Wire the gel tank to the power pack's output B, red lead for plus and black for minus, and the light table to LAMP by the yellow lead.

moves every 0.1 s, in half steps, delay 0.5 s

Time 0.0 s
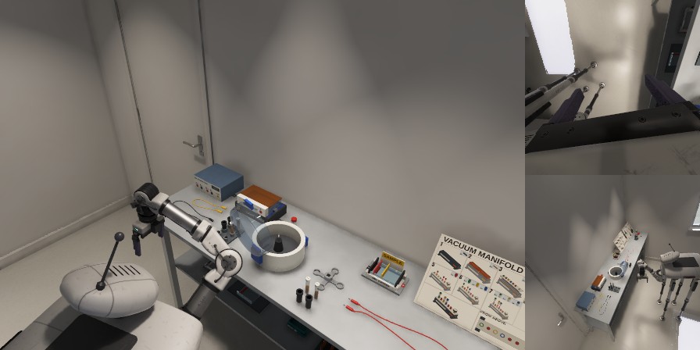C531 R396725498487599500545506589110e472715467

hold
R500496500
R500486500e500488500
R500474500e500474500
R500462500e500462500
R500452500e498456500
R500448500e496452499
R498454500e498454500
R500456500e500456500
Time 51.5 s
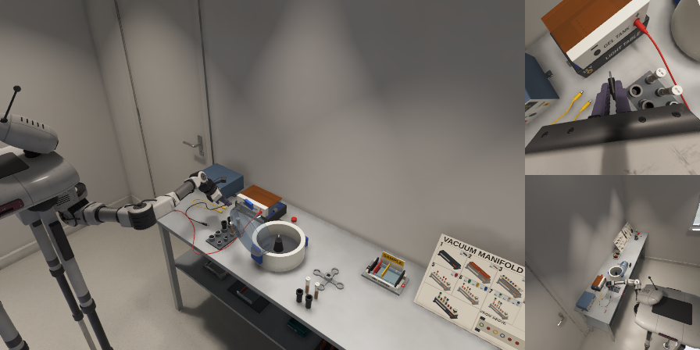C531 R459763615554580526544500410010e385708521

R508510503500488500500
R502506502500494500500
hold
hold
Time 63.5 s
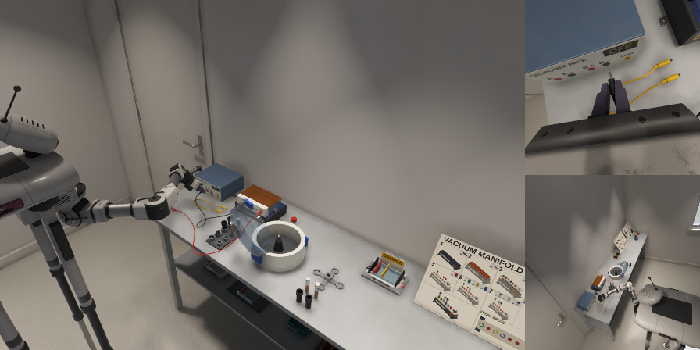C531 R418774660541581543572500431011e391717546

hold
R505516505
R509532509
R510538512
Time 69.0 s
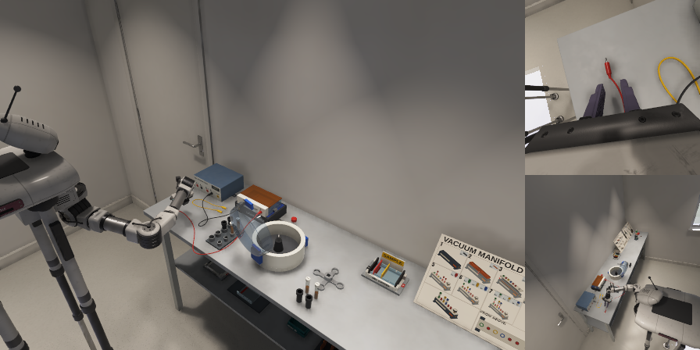C531 R386778634460582541571500570029e387734523

R483510516
R469520528498502500500
R460528534498504500500
R460532536500506500500
R470532526
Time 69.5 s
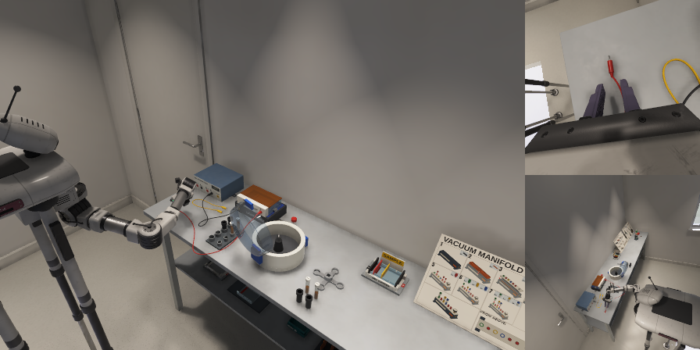C531 R385779634458582539568499573029e387735524

R483528516
R493528507
R498528502
R500518498
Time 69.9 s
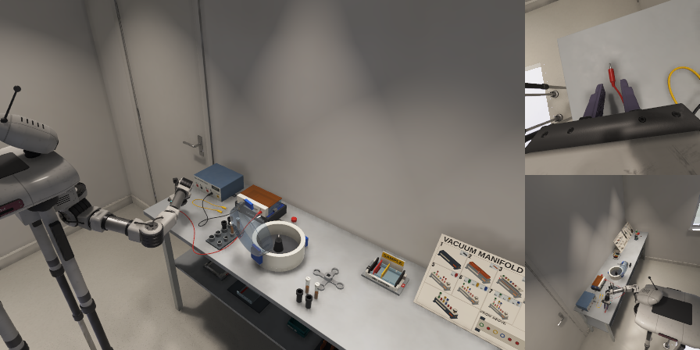C531 R380783638459582539569500572029e388736528

R502512498
hold
hold
R500508500
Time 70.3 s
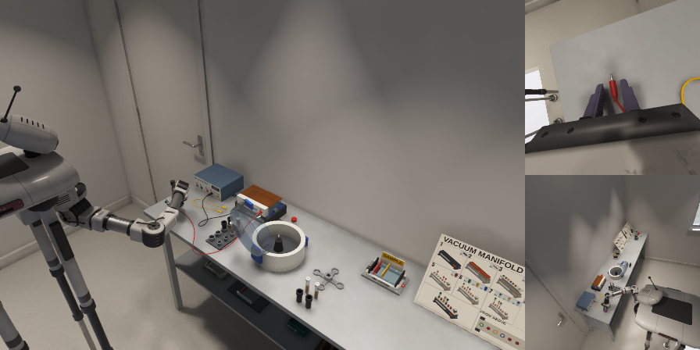C531 R375790643459582540570500571029e388740530

R500504500498500498471
hold
hold
hold
hold
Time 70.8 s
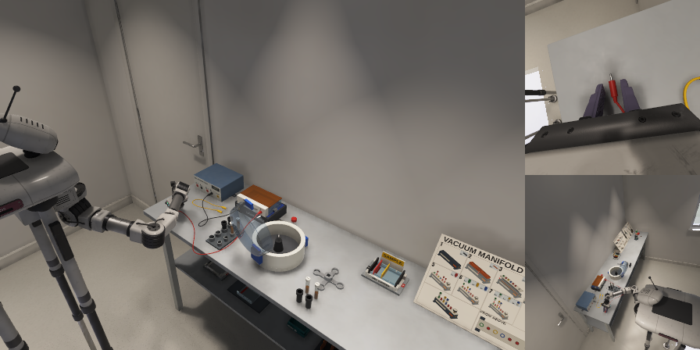C531 R375790643459582541571500571029e388740530

hold
hold
hold
R502482500500502500500
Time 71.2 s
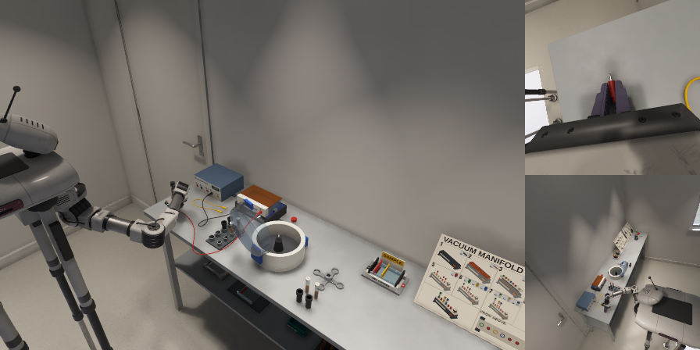C531 R375790642459582540571500571011e388739530

R504458503500504500500
R507428507500516500500
R512412512500530500500
R523414520500544500500
R532428527500554500500
R543448535502560498500
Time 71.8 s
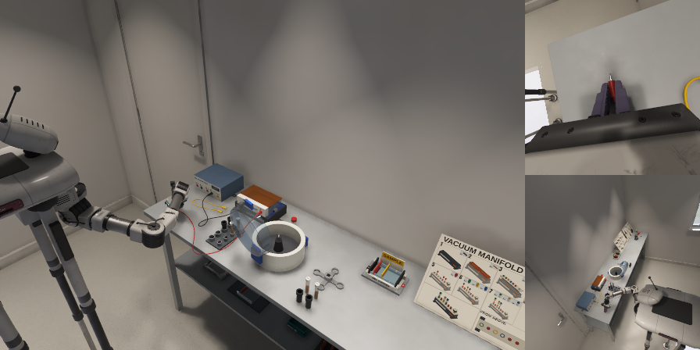C531 R375789642460582540571500571011e388739530

R554464543502560498500e502454510
R561478548502560500500e505462531
R567490551502560500500
R569498551502560498500
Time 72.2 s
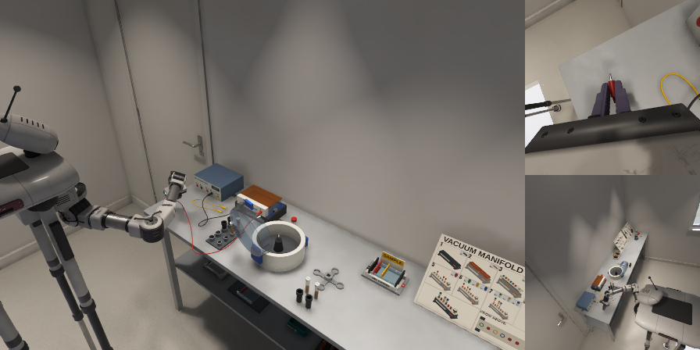C531 R378773645468582547583501555011e388729528

R567506549500560498500
R564518544500562498500
R557530537500560498500
R545544525500556498500
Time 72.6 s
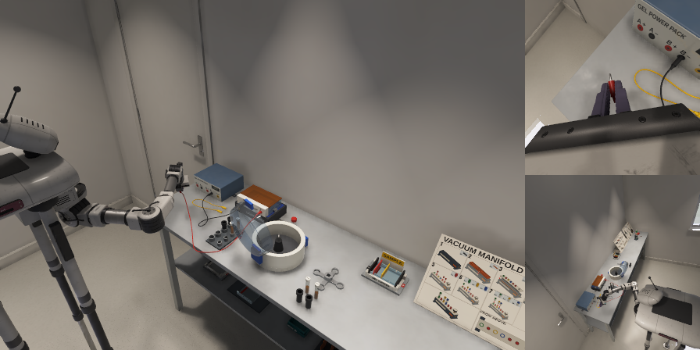C531 R389765653491582556599501515011e389718531

R532554515500550498500
R521548509500538498500
R512532504500526498500
R506516501500516500500
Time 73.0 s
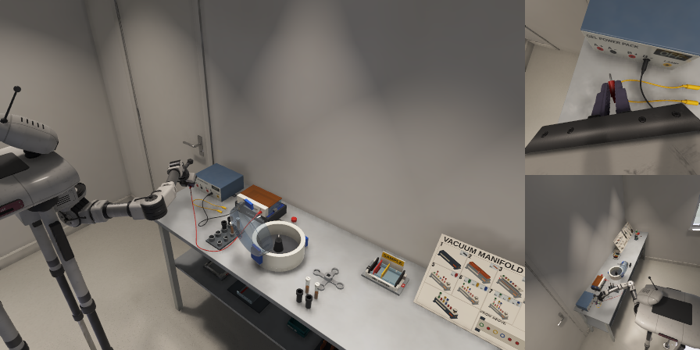C531 R403766664515582555596501472011e390711542

R502510498
R502504500500502500500
hold
hold
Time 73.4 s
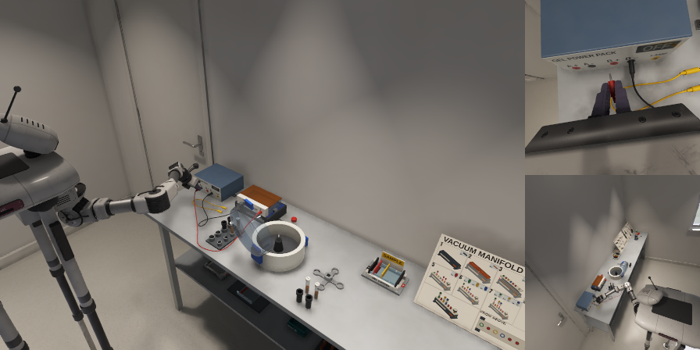C531 R410776668534582546581500441011e391712553

hold
R505516507
R512530514
R515534519
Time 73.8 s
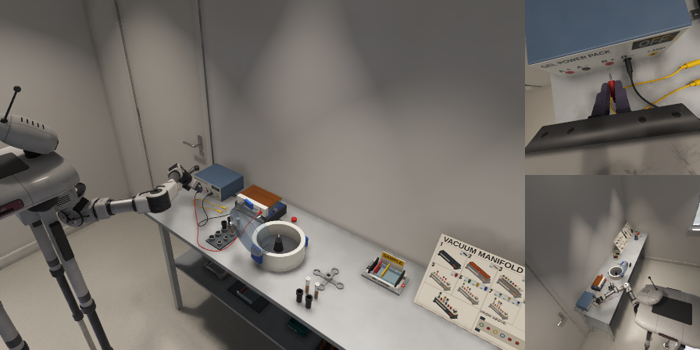C531 R411778668537582543576500435011e391714555

R516526517
R512516514
R510508512
R510502512
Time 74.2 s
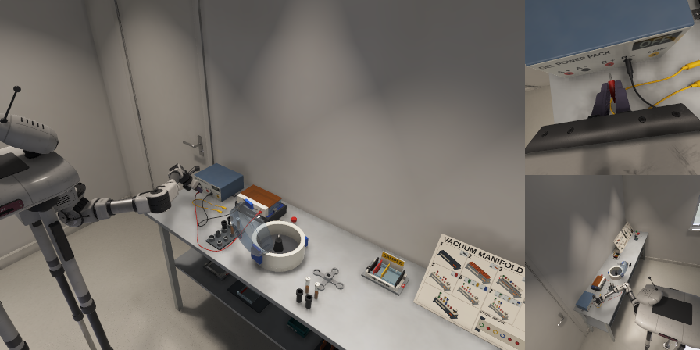C531 R412781669537582543576500435011e391716556

R510500514
R512498514
R512500516
R514500516
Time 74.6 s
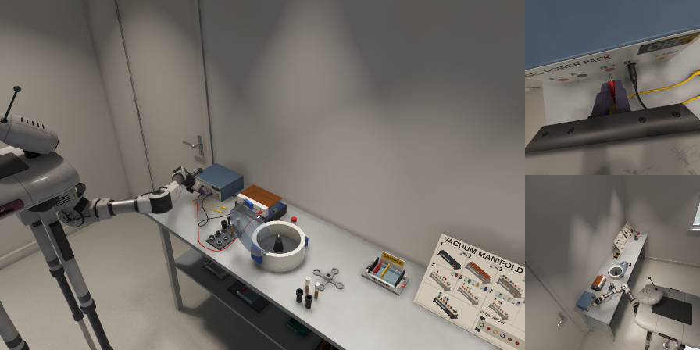C531 R415785673537582543576500435011e391718560

R514500516
R514500516
hold
hold
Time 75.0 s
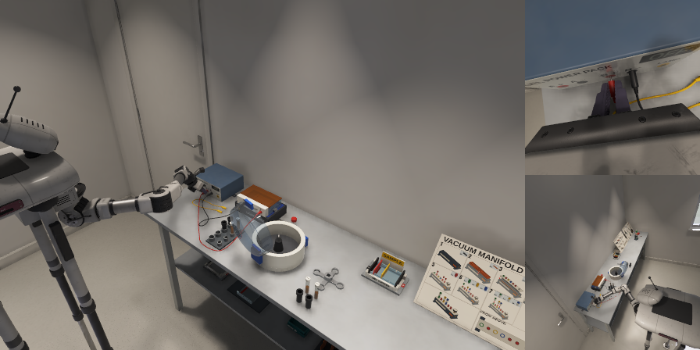C531 R417785675537583543576500435011e391719562

hold
R501500504
R496500497
hold
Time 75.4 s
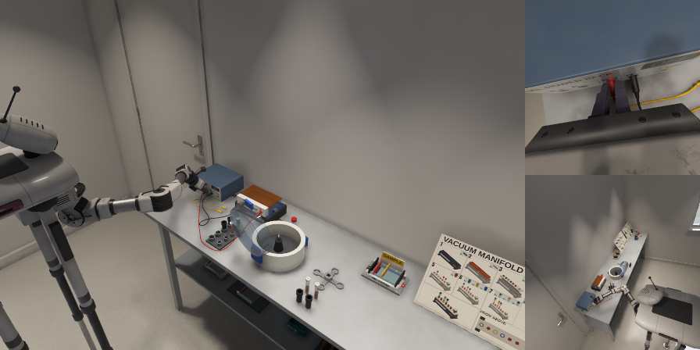C531 R418785676537583542576500435011e390719564

hold
hold
R498500500500500500518
hold
hold
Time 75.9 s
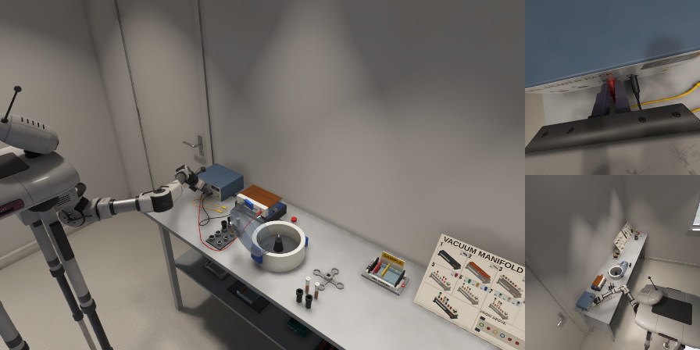C531 R418785676537582543576500435011e391719563

hold
hold
R500498500
hold
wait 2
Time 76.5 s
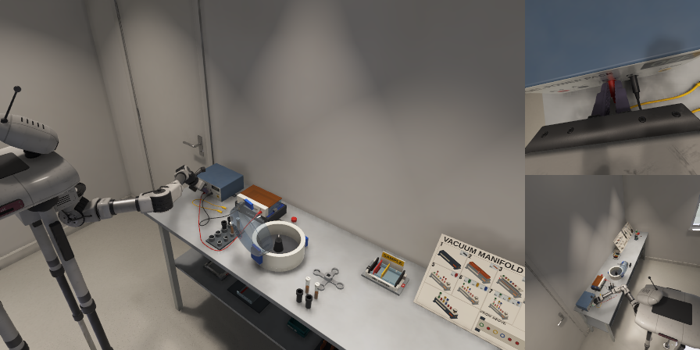C531 R418785676538582543576500435015e391719563

R494482489
R488464476500506500500
R492454458502524500500
R502458448502540500500
R518474448500554500500
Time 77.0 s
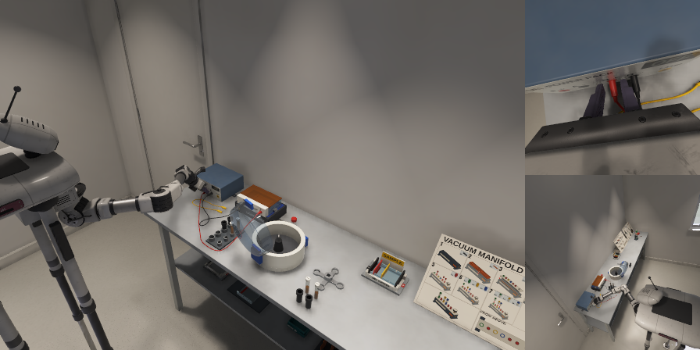C531 R417785676537582543576500435029e391719563

R528492450500560500500
R532500452500562498500e497490520
R532500450500562498500e497490522
R530498452502564498500e496492526
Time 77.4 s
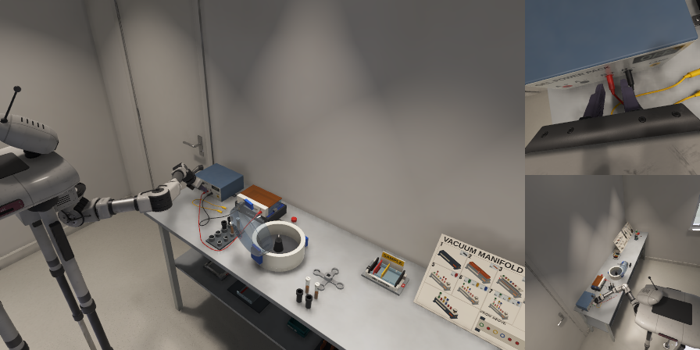C531 R416779671540582541571500429029e391715559

R528500452502564498500e496498524
R526502451500562500500e497508530
R524502453500562500500e497510530
R521506457500560500500
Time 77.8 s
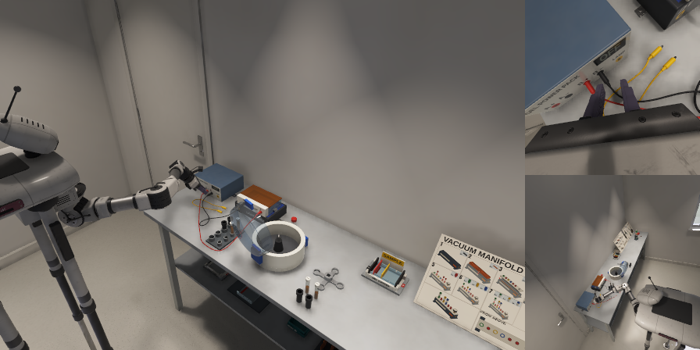C531 R421776660553582521537500407029e390712560

R516510464498554498500
R510514475498540498500
R504516486500528500500
R501510494500516500500
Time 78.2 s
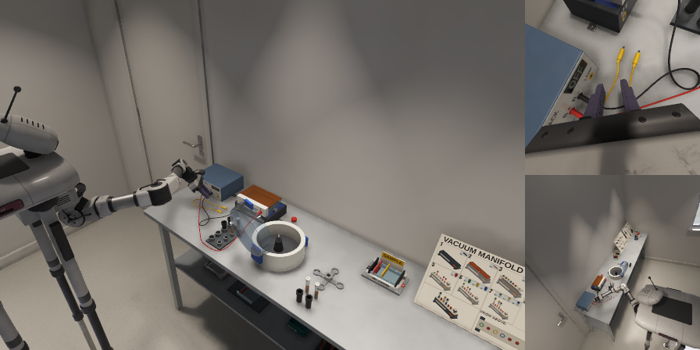C531 R427776650558581496492501400029e389712565

R500504500
hold
hold
R518510489
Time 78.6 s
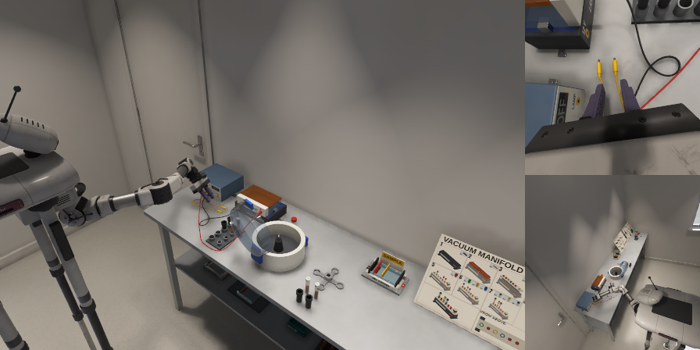C531 R430778642552581474455500411029e389714571

R538522478
R547530469500502500500
R545532473
R534532479
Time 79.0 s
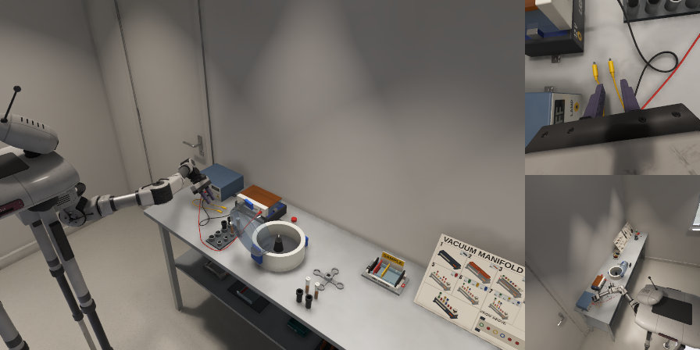C531 R431779642550581470449500414029e388716572

R520530487
R509528495
R502528498
R500518502
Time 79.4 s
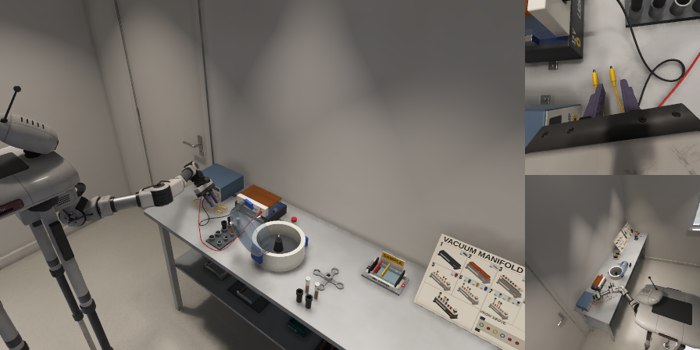C531 R437783638550581470448500414029e389717570

hold
R500502502
hold
R500502500500500500471
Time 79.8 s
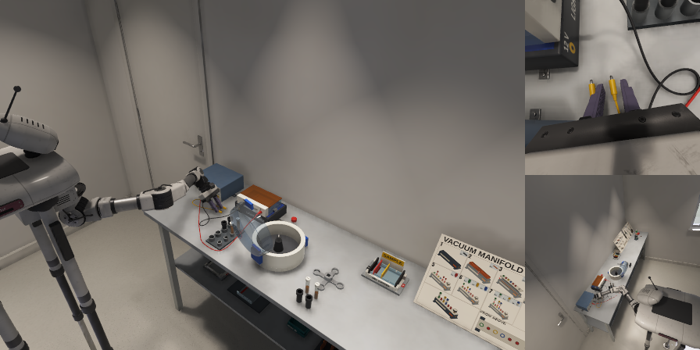C531 R442790635550581469448500415029e390721569

hold
hold
hold
hold
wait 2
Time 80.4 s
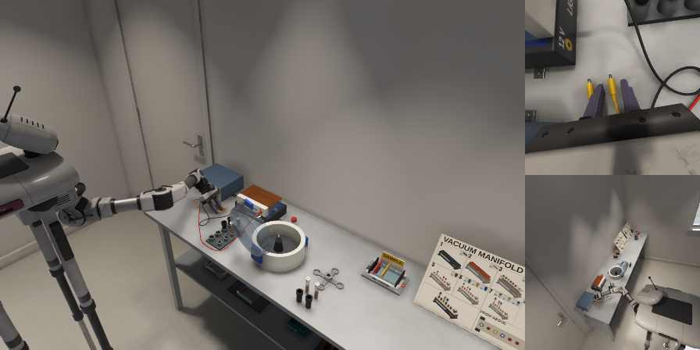C531 R442792635550581469448500415029e390722569

hold
R500478500
R502456498500494500500
R508440487500476500500
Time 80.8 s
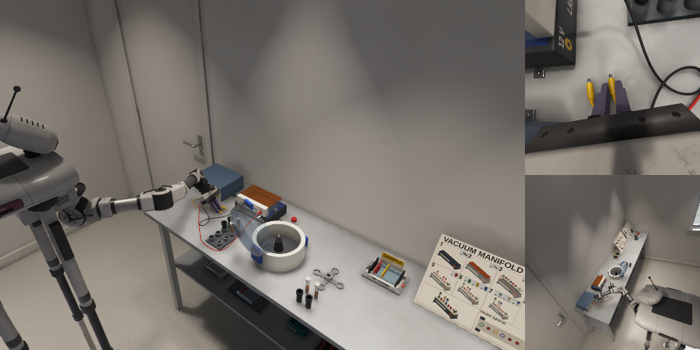C531 R442792635550581469448500415011e390722569

R512442476500458500500
R517456470500446500500
R519472471500440502500
R520482473498436502500
R522486475498436500500
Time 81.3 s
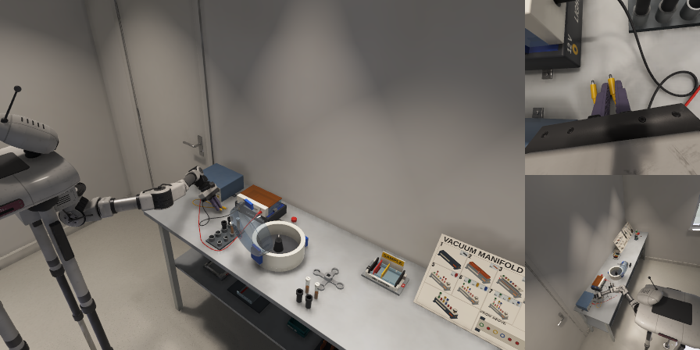C531 R442786635551581471451500413011e390719568

R525492482500438500500
R528498490500438502500
R531506499500436502500
R536510504500436500500
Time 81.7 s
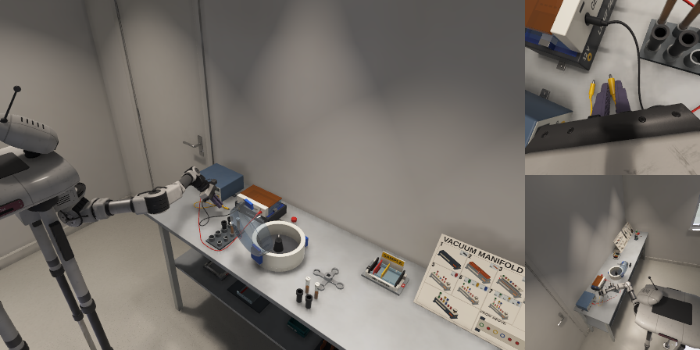C531 R445777629558581494489500401010e391711550

R536514506500440500500
R533514509500446500500
R525512508500458500500
R515508504498472500500
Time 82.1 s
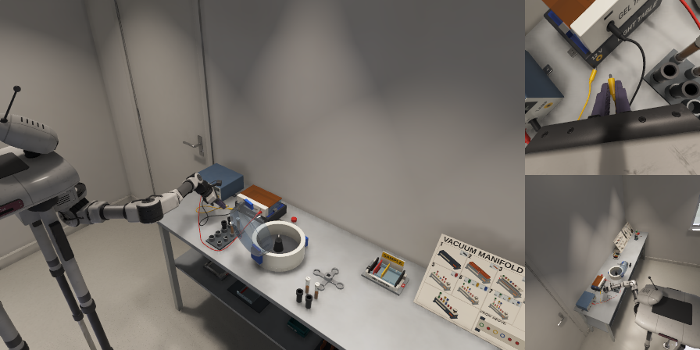C531 R451776626555581520534500406010e389710533

R508504503498484500500
hold
R502500500500498500500
hold
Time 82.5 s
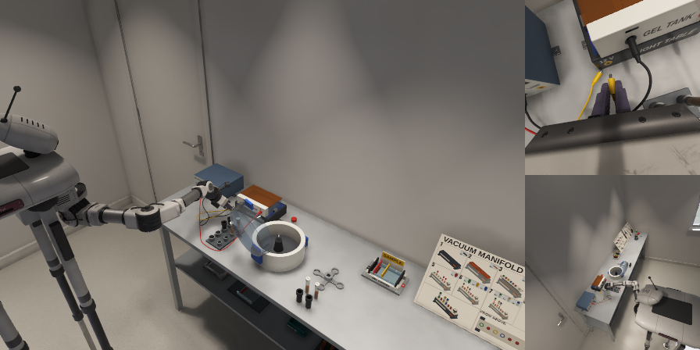C531 R458778627542581541569501428011e388716527

hold
hold
R505518507502500498500
R510534514505500497500
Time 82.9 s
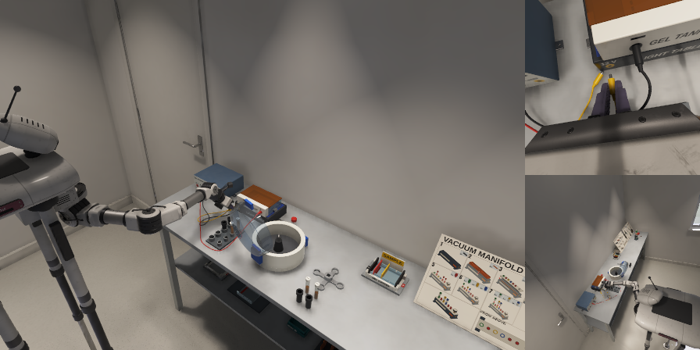C531 R460779628538581545576500435011e388719527

R512536516503500494500
R512526514503502496500
R512514514
R512506514
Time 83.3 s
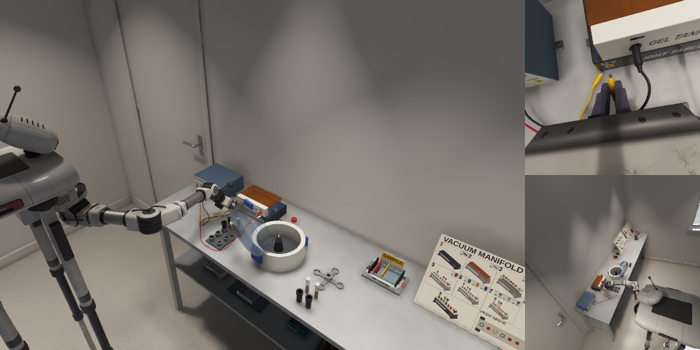C531 R460779628538581545576500435011e388719527

R512500514500500498500
R510500514
R512498514
R514498516
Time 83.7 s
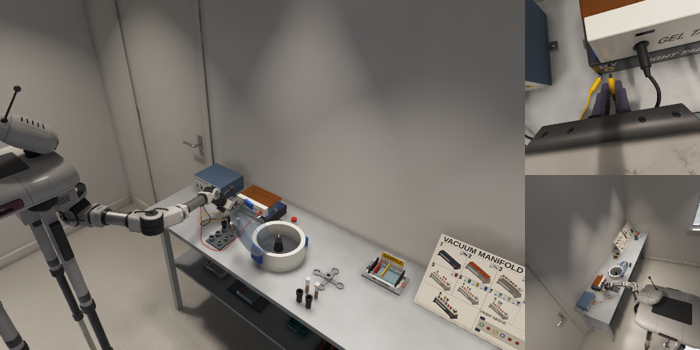C531 R462786631540579547576500434011e389724530

R514498516
hold
hold
R502500502
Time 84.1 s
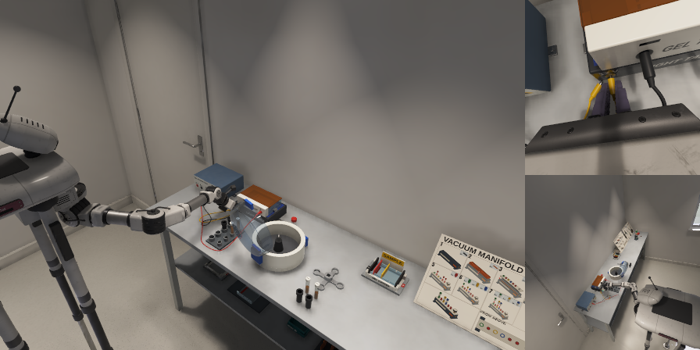C531 R464786633541579546576500434011e390725533

R498500498
R496500497
hold
hold
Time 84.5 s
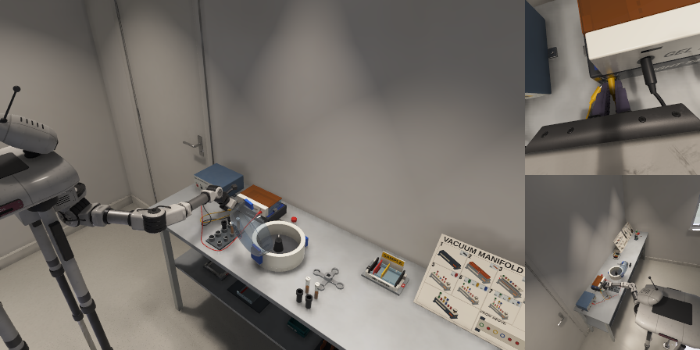C531 R465786634540579546575500434011e390725536

R498498500
R500498500500498502518
hold
R500498500500500500500
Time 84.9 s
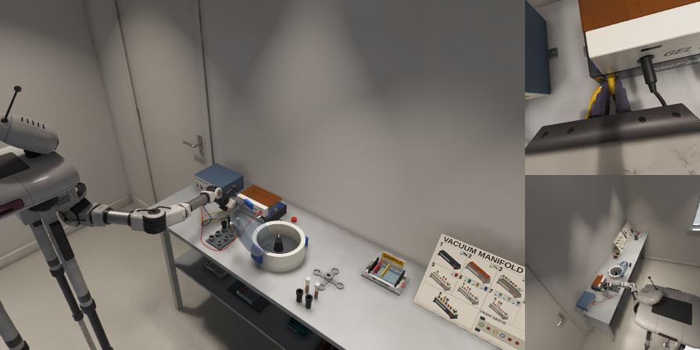C531 R465786634541578547575499434011e390725535

hold
hold
hold
hold
hold
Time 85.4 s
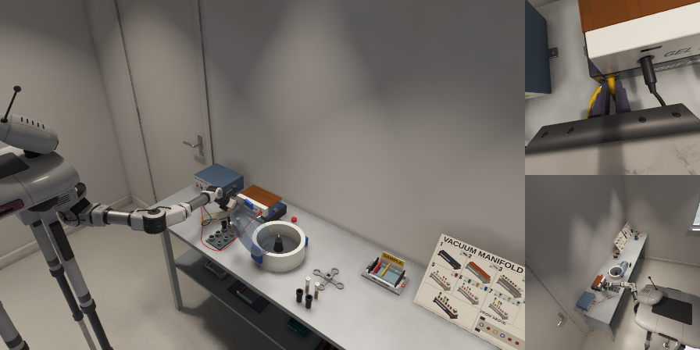C531 R465786634540579547576500435012e390725535

R489484490500502500500
R478468482500506500500
R472464485500516500500
R466472495500528502500
R465480505498538502500
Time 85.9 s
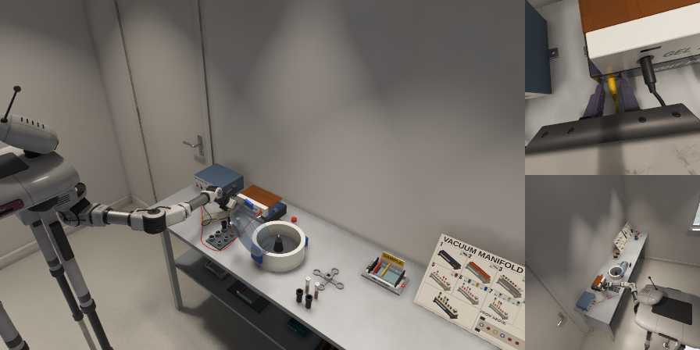C531 R465786634541578547576500435029e390725535

R464488509498542502500
R463496514499546504500
R465502519499550504500
R466504523499552504500
